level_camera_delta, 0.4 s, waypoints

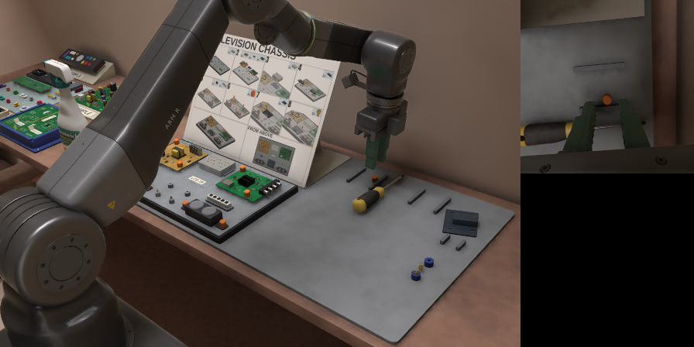R 192 592 1049, -8 99 7, 68 0 73, 25. Base. Camera 1355, -4 50 86, 100 7 0

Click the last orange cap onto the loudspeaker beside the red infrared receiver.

R498535501500500500500 B500500500
